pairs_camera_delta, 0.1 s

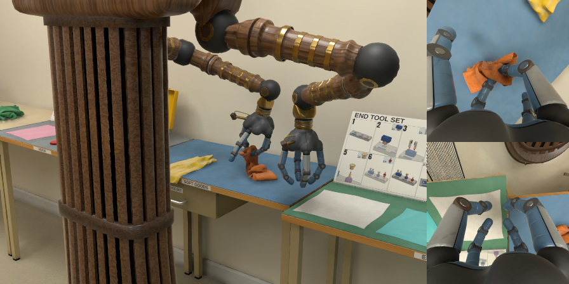R 297 127 1671, 0 97 25, -5 -25 97, 44, tips 0 -32 179, 32 0 179, 0 32 179, -32 0 179. L 153 41 2026, -23 85 47, -69 -48 54, 5, tips 0 14 175, 116 0 177, 0 -10 173, -116 0 177. Base. Camera 795, 0 -97 -26

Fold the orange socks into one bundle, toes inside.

R: position x=+0 y=+0 z=+0 grip=+1 thumb thumb_x=+0 thumb_y=+0 thumb_z=+0 index index_x=+0 index_y=+0 index_z=+0 middle middle_x=+0 middle_y=+0 middle_z=+0 ring ring_x=+0 ring_y=+0 ring_z=+0 | L: position x=+13 y=+3 z=-15 rotation rx=+3.4 ry=+0.6 rz=+3.6 grip=-5 thumb thumb_x=+0 thumb_y=-5 thumb_z=-3 index index_x=+0 index_y=+0 index_z=+0 middle middle_x=+0 middle_y=+5 middle_z=-3 ring ring_x=+0 ring_y=+0 ring_z=-1 | base forward=+0 left=+0 turn_left=+0.0
